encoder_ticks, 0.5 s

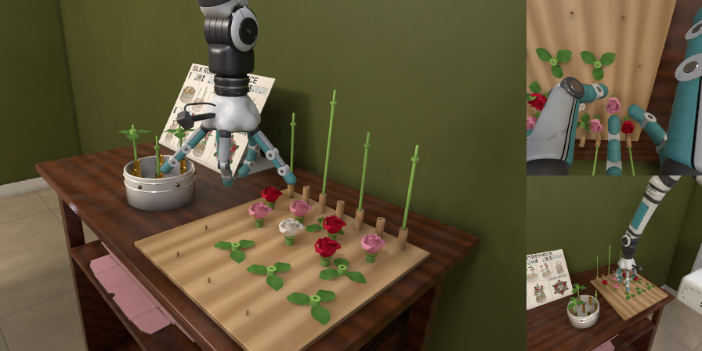R joints -8 48 108 1 24 -33, 548 68 148, 1 0 -100, 77 64 1, 39, tips 0 -27 146, 113 -37 129, 16 23 146, -16 22 146, -113 -36 129. Torso joints 839. Base. Camera 135 -471 418, 63 69 -37, 75 -66 3
1961,2593,3275,2056,2318,1677,39,0,-27,146,113,-37,129,16,23,146,-16,22,146,-113,-36,129,839,0,0,2048

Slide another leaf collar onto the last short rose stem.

2120,2675,3284,2039,2232,1930,39,0,-26,146,112,-37,129,17,23,146,-16,22,146,-113,-36,129,839,0,0,2048
